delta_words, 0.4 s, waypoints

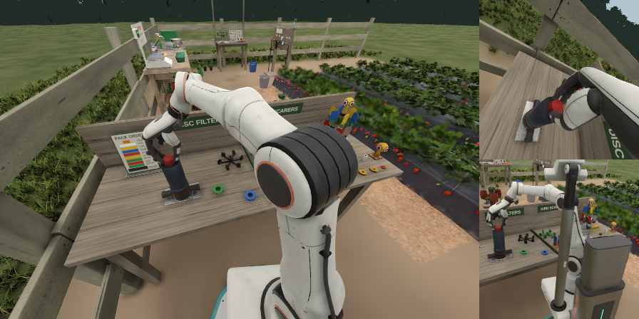R -282 424 472, 0 100 1, -100 0 0, 30, tips 22 42 176, 35 93 178, 8 94 177, -15 61 79, -31 60 72. Base. Camera 670, 0 68 74, 100 0 0

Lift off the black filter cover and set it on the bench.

R right 1 up 3 ccw 26 close 15t504537486i496480493m500484494r500500500l501500500 B500500500
